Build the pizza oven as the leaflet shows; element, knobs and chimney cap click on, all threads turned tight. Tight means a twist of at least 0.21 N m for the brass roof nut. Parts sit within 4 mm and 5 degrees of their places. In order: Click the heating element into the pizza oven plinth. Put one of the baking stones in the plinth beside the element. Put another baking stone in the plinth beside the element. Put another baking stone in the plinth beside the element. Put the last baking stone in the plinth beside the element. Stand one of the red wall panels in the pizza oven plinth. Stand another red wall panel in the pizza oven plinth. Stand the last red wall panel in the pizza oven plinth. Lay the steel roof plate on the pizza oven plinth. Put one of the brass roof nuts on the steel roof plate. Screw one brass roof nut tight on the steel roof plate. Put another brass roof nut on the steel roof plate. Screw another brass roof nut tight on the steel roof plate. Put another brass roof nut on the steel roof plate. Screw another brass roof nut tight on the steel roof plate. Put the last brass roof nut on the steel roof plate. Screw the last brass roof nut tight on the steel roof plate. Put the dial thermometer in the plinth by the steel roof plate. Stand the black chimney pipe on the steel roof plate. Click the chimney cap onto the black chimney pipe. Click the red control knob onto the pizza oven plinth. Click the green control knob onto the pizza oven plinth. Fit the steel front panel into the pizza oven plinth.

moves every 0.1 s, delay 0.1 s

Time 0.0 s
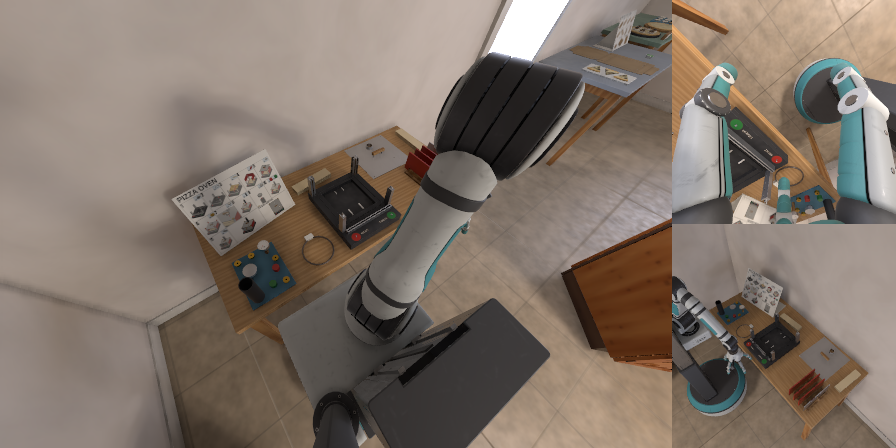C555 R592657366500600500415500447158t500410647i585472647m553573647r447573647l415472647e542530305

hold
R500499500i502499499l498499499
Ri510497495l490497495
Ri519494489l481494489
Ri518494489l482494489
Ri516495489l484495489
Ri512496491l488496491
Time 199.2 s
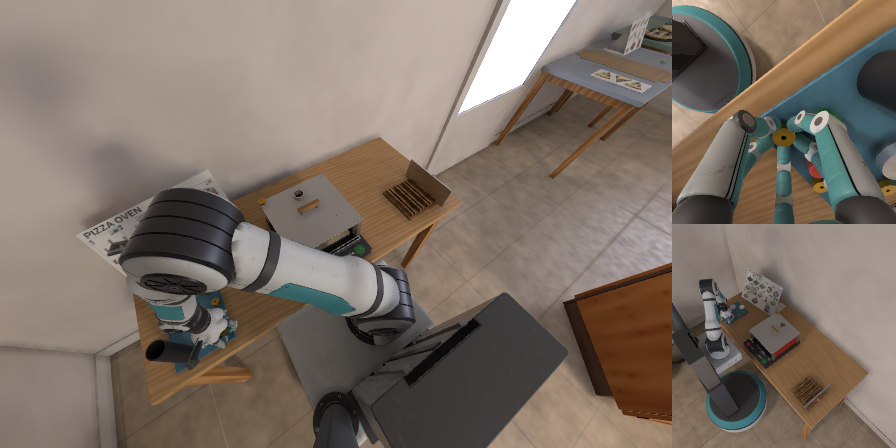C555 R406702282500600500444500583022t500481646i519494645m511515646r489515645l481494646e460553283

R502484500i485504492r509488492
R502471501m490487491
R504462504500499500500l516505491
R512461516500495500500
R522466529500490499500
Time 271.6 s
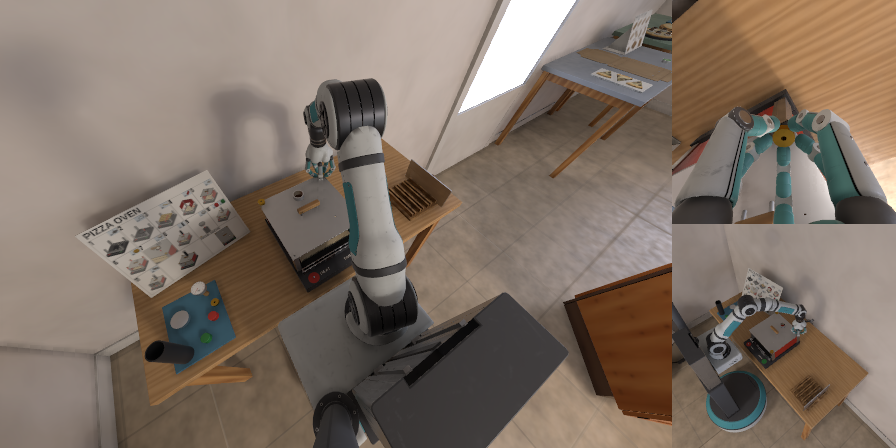C555 R485664428500600500572500430029t500478645i520493645m514518646r486518646l479492646e508551342

R501499499500447500500
R501499499500447500500i502500501m500501501
R500499499500446500500t500499501m500501501r500501501l499500501
R500499499500446500500
R501499499500447500500i501499500l499500500
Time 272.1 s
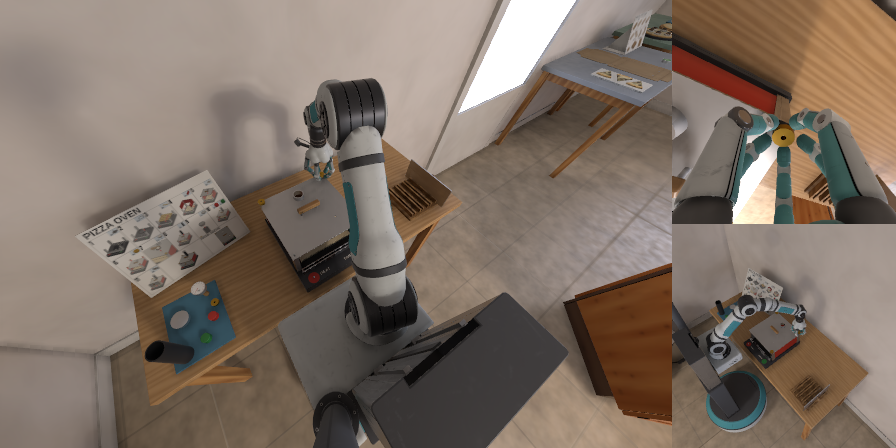C555 R485664428500600500598500522033t500476646i523493647m514520647r485520646l477492647e508550342

R501499500500447500500t500499500
R501499500500446500500
R501499499499446500500
R501499499499447500500
R500499500500447500500
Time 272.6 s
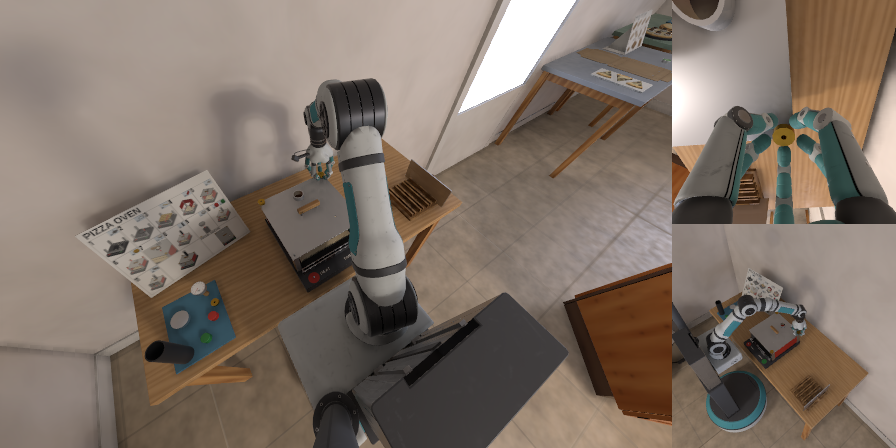C555 R485664428500600500535500594034t500475647i524492647m514520647r486520647l477492646e508551342

R500499499500446500500
R501499499500446500500
R501499499500447500500
R501499499500447500500
R500499499500446500500
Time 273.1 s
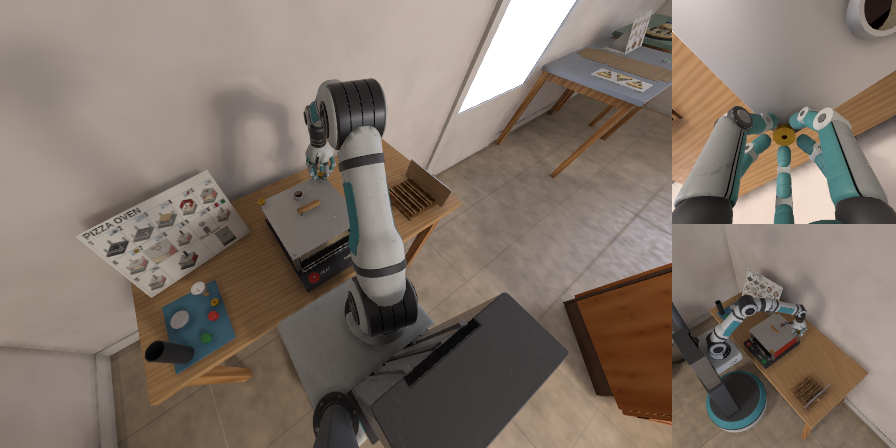C555 R485664428500600500440500580034t500475647i524492647m514520647r486520647l477492646e508551342

R500499499500446500500
R501499499500447500500
R501499499500447500500
R501499499500446500500
R501499500500446500500
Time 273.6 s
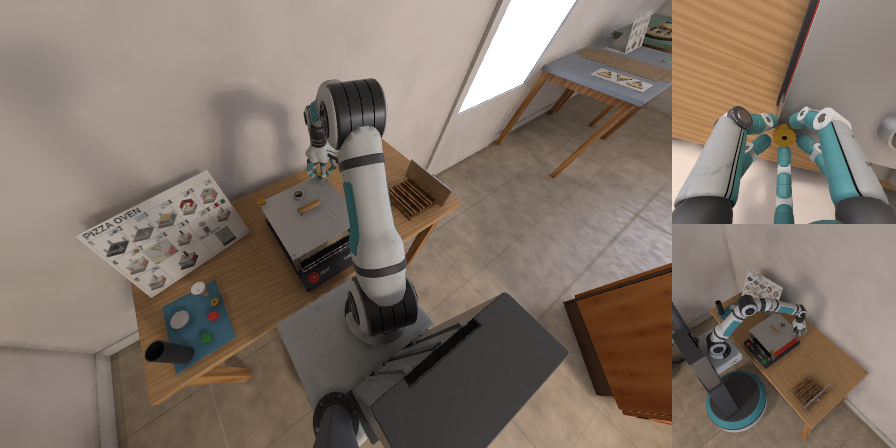C555 R485664428500600500400500493034t500475647i524492647m514520647r486520647l477492646e508551342

R501499500500447500500
R500499499500447500500t500503500i498501500m498497500r502497500l502501500
R500499499500446500500t500505500i496502500m497496500r503496500l504502500
R501499499500446500500t500505500i496502500l504502500
R501500499500447500500t500502499i497501499m498497498r502496498l503501499
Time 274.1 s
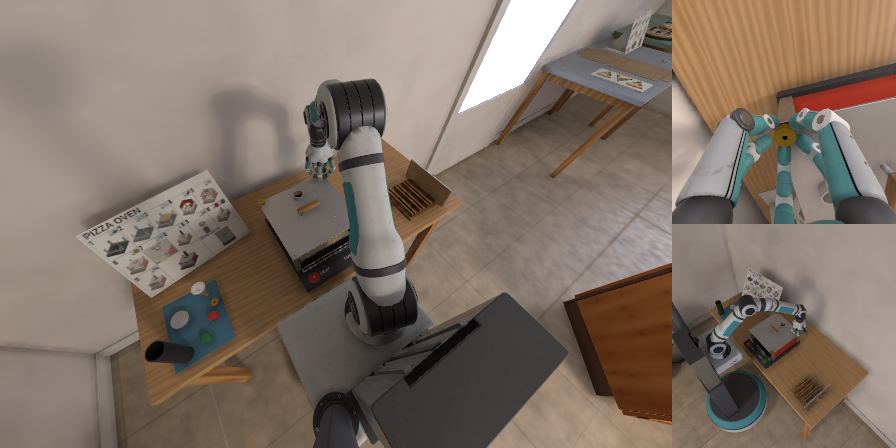C555 R485664428500600500452500412028t500478647i522493647m513518647r487518647l479493647e508551342

R501499499500457500500t500506496i491503495m494491494r506491494l509503495
R501499499500495500500t500510494i485505491m490485490r510486490l515505491
R501499500501533500500t500512493i481506488m488483488r513484488l519507488
R501498500501550500500t500511494i482505489m488485489r512485489l518506489
R501498500500554501500i483505490l517505490
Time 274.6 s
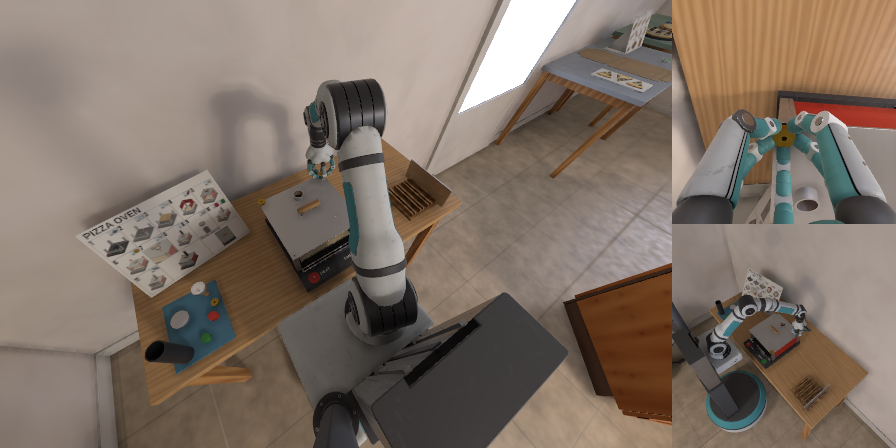C555 R485664428501600500463500407021t500482644i518495645m511515645r489514645l482494645e508551342

R501498500500554501500
R501498500500554500500
R501498500500554500500l517504490
R501498500500553500500
R501498500500553500500
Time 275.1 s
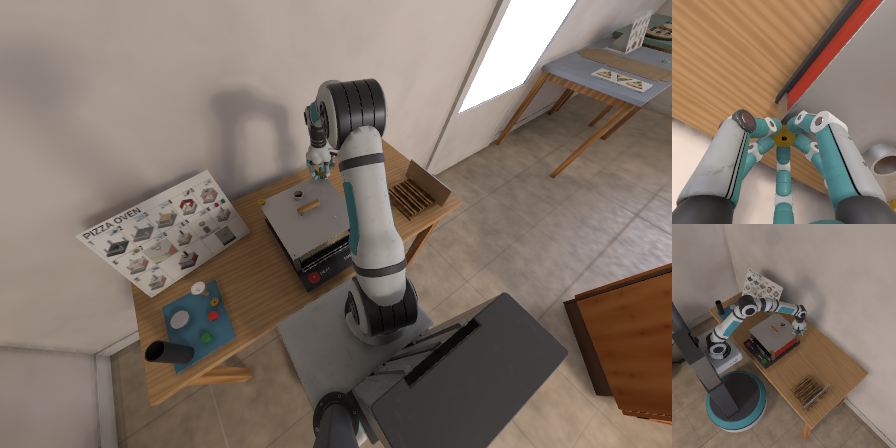C555 R485664428500600500402500481021t500482644i518495645m511515645r489514645l482494645e508551342

R501498500500554500500
R501498500500554500500
R501498500500554500500m487486489r511486490
R501498500500554500500
R501497500500553500500
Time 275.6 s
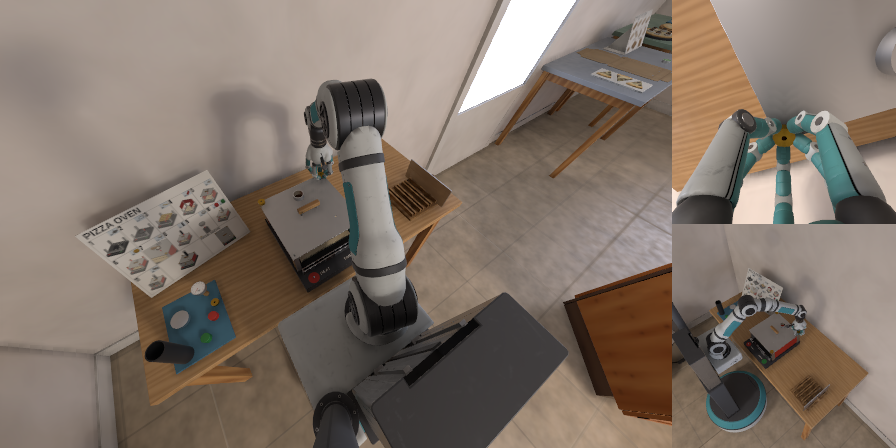C555 R485664428500600500431500572021t500482645i518494645m511515645r489514645l482494645e508551342

R501497500500553500500
R501498500501554500500m486487489
R501498499501554500500
R501497500500554500500
R501497500500553500500
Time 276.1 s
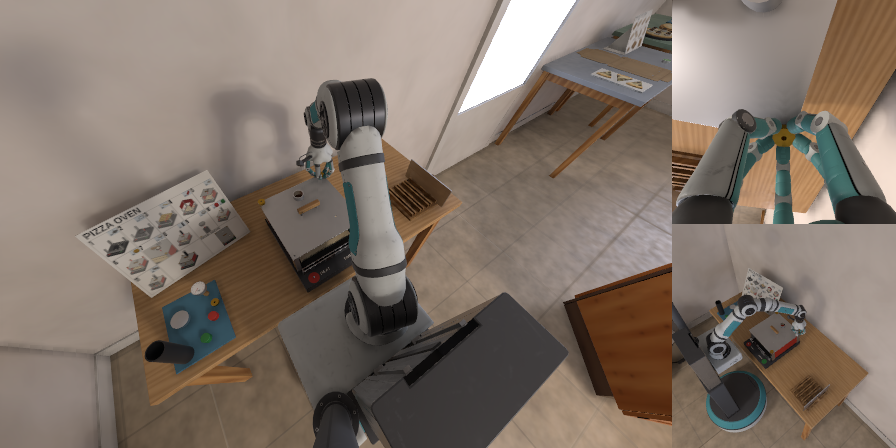C555 R485664428500600500523500597021t500481645i518495645m511515645r488514645l482494645e508551342

R501498500500553500500
R501497500500554500500
R501497500500554500500
R501498500501554500500
R501497500501554500500
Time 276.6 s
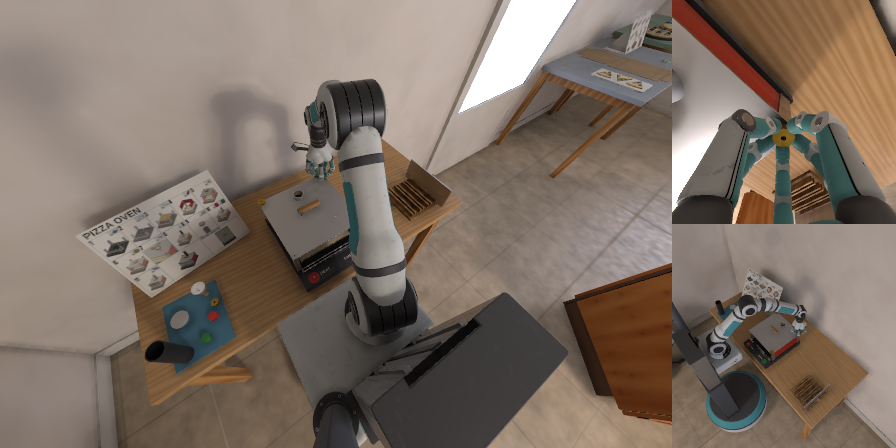C555 R485664428500600500594500534021t500481645i518495645m510515645r488513645l482493645e508551342

R500497500500553500500
R500498500500553500500
R501497500501554500500t500509495i486503492m490489491r511489491l516504491
R501497500501554500500t500504498i494501497m496495497r505495497l507502497
R501497500500553500500t500499500i501500500m501500500r501500500l500500501
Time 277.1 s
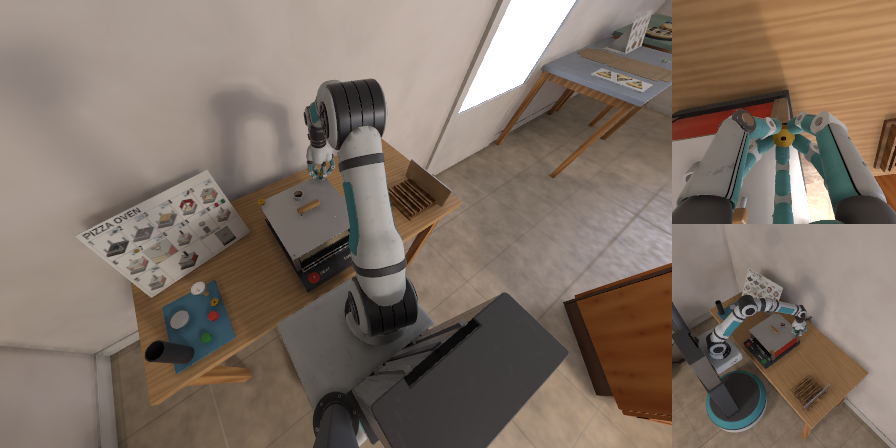C555 R485664428500600500579500439021t500481645i518495645m510515645r488514645l482493645e508551342

R501498500500538500500r499500500l499500500
Rt500499500i501500500m500500499
R500499499500503500500t500499500m500500499r500500499l500499499
R500499499t500499500i501499500m500501499r500500499l500499499
hold
R501499499500484500500r500499499
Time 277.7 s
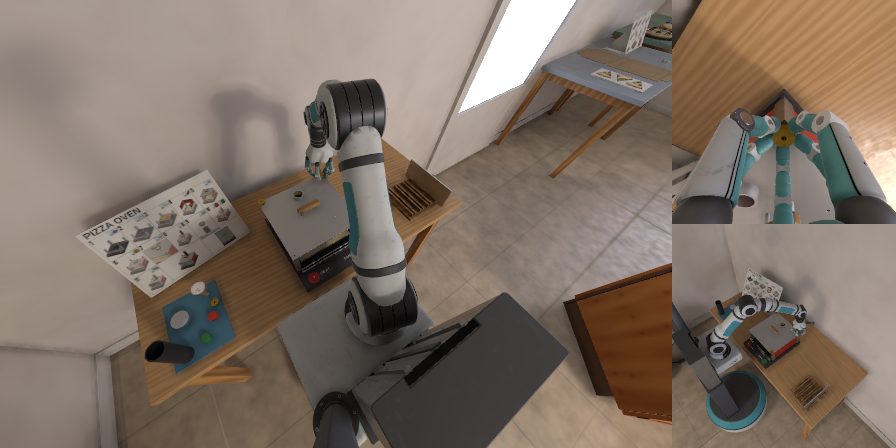C555 R485664428500600500546500411026t500479645i520494645m512517645r486516646l479493646e508551342

R501499499500463500500m499500500
R501499499500450500500
R501500499500447500500r501499499
R501500499500447500500
R501499499500446500500
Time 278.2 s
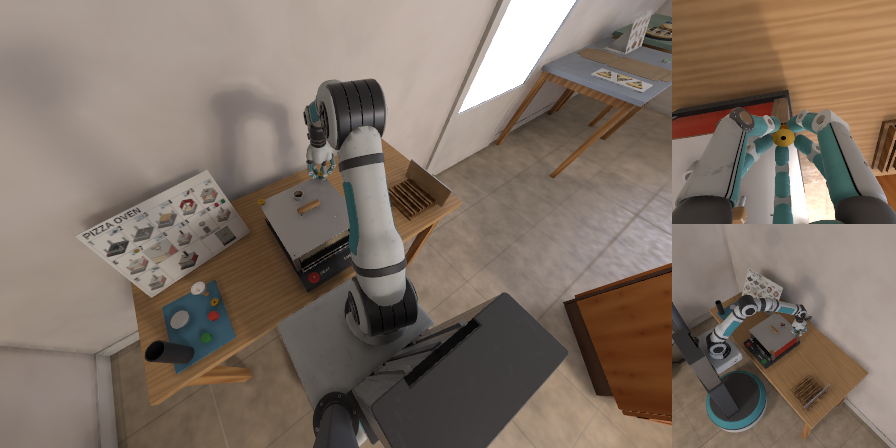C555 R485664428500600500590500457027t500479645i520494645m512518645r485516645l479493645e508551342

R501499499500446501500r501500500
R500499499500447501500
R501499500500447500500
R501499500500446500500
R500499499500446500500
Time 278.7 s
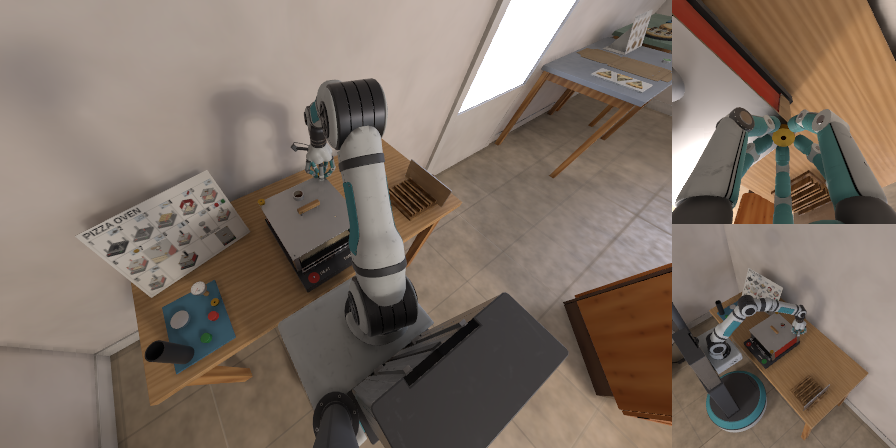C555 R485664428500600500585500553026t500479645i520494645m512517645r486516645l479492645e508551342

R501499499500447500500
R501499499500447500500t500501499
R501499499500447500500
R500499499500446500500
R501499500500446500500
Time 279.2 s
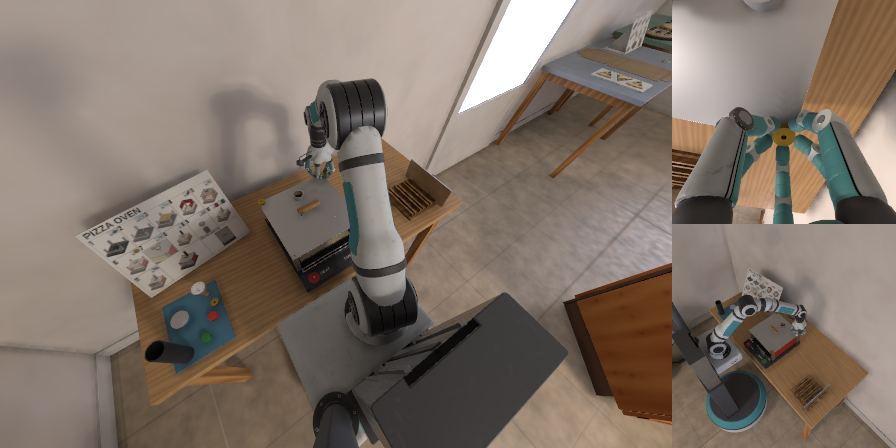C555 R485664428500600500502500600026t500479645i521494645m512517645r486516645l479492645e508551342

R501499500500447500500t500501500
R501499499500447500500
R501499499500446500500
R501499499500446500500
R500499499500447500500
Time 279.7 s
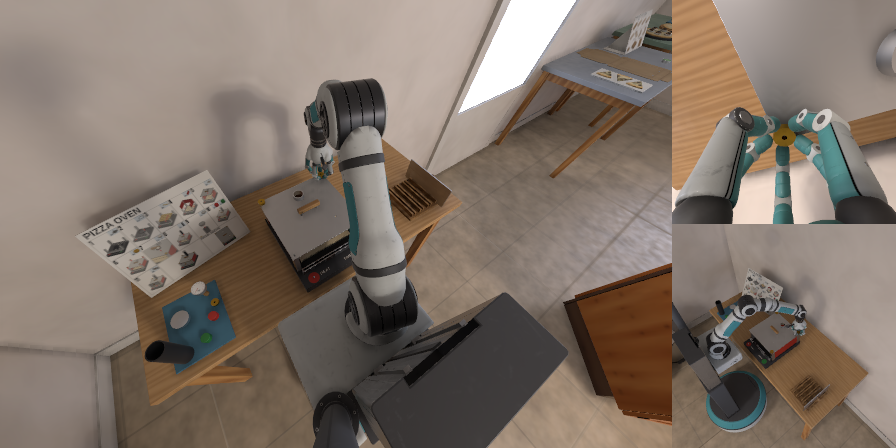C555 R485664428500600500417500556026t500479645i521494645m512518645r486516645l479492645e508551342

R500499499500447500500
R501499499500447500500
R501499500500446500500
R501499499500446500500
R501499499500447500500t500496502i500500501m503501501r500504501l500501501
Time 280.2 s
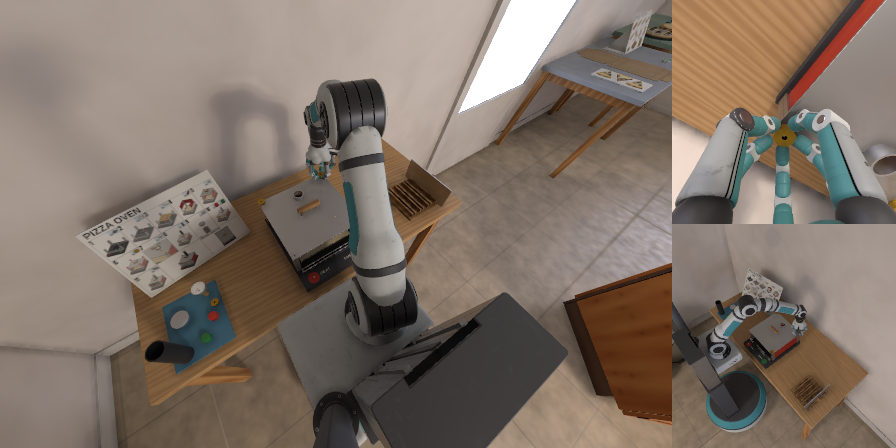C555 R485664428500600500408500461026t500479645i521494645m511518645r486516645l479492645e508551342

R501499499500447500500i503499501l502501501
R501499499500446500500r500503501
R500499499500446500500t500502499i497500499m498497499r502498499l502501499
R500499499500463500500t500509496i488503495m493490495r507490495l509503495
R501500499500504501500t500514493i481506490m489484490r511484490l516506490
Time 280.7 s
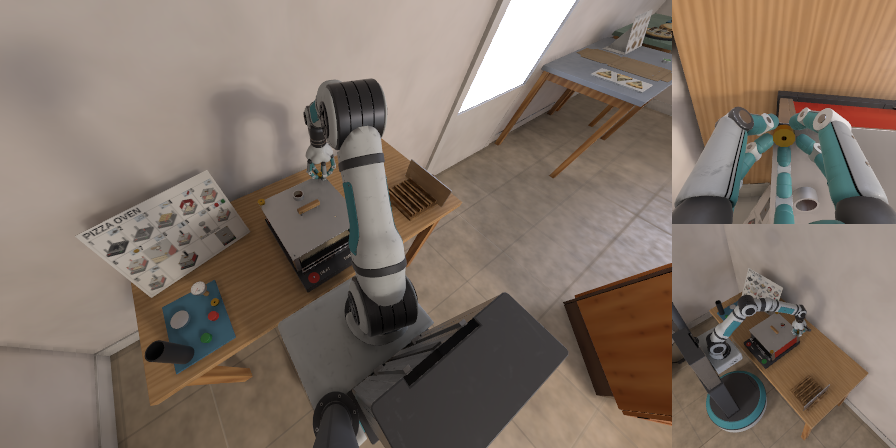C555 R485664428500600500473500404032t500476647i523493646m514519646r486519646l480493646e508551342

R501499499501538501500t500512494i482506490m489485490r511485490l517506490
R501499500501552500500t500508496i486506492m491489492r509488492l514505492
R501499500500554500500t500509496i485507491m490487491r511487491l516505491
R501499500500554500500l516504491
R501499500500554500500t500509495i485508491
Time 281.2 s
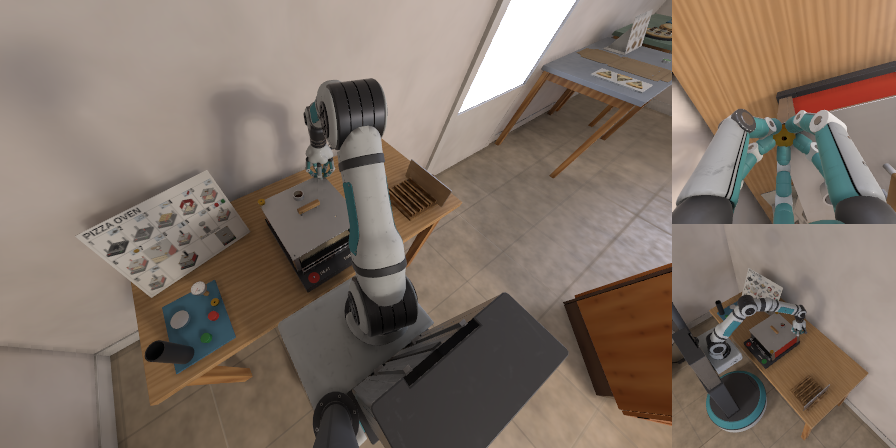C555 R485664428500600500433500425021t500482644i518493644m511515644r489515644l482495644e508551342

R501499500500553500500
R501499500500553500500
R501499499500554500500
R500499499500554500500
R500499500500554500500
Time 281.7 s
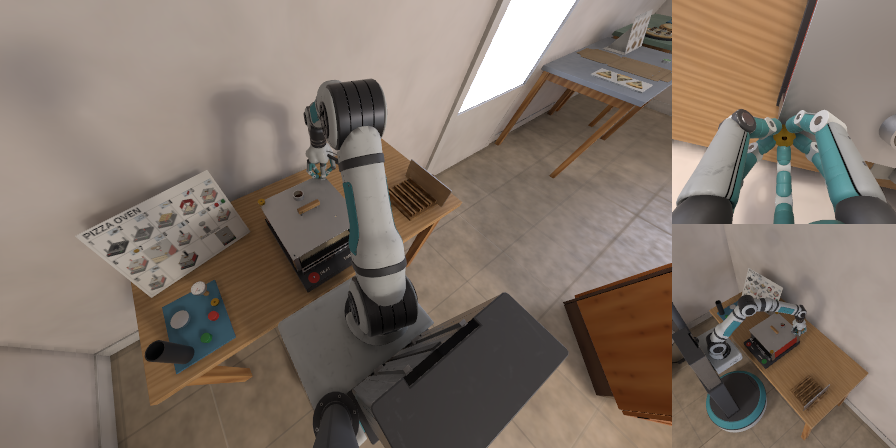C555 R485664428500600500401500515021t500482644i518493645m512515644r489515644l483494644e508551342

R501499500500553500500
R501499500501553500500i484509490m489488491r510487491l515503491
R501499500501554500500
R501499500500554500500
R501500500500553500500
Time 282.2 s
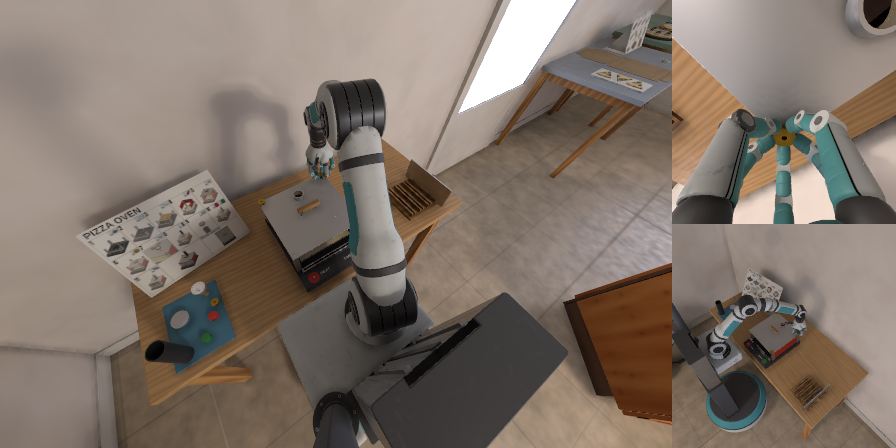C555 R485664428500600500459500591021t500482644i518493645m511515644r489515644l483494644e508551342

R501500500501553500500
R501499500501546500500
R501500500500525501500
R501500500500508501500
R501499500500501500500
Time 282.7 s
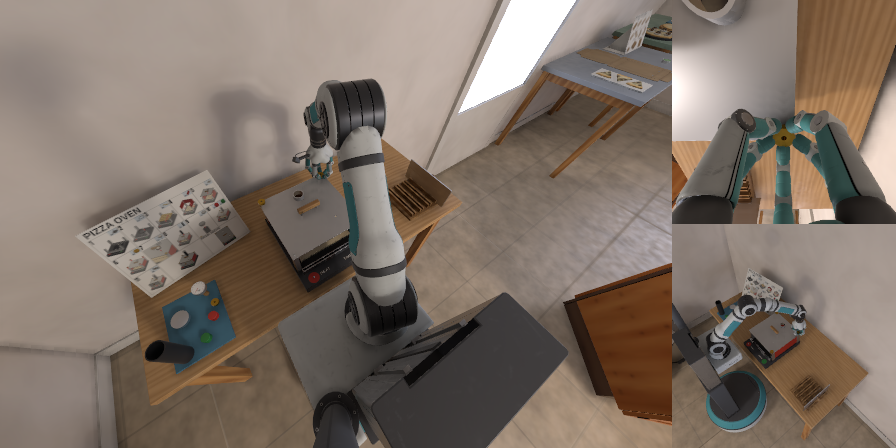C555 R485664428500600500538500593021t500481644i518493645m511515644r488514644l483493644e508551342

hold
hold
R501500500500511500500t500512493i482510487m488485488r514486488l518506488
R501501500500522500500t500515491i478511484m486482485r516483485l522507485
R501501500501527500500r516482485l523507485
